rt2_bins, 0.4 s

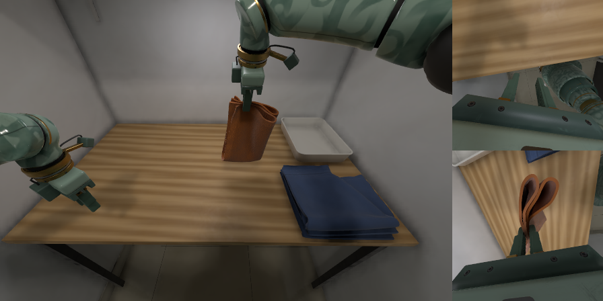R 622 -58 1109, 25 1 -97, -97 2 -25, 9. L 413 353 939, 0 -1 -100, -41 -91 1, 35. Base. Head 0 40. Camera 181 0 1311, 76 0 -65, 0 -100 0

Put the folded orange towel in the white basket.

0 116 112 128 127 129 119 244 128 128 128 128 128 128 174 138 124 136 128 128
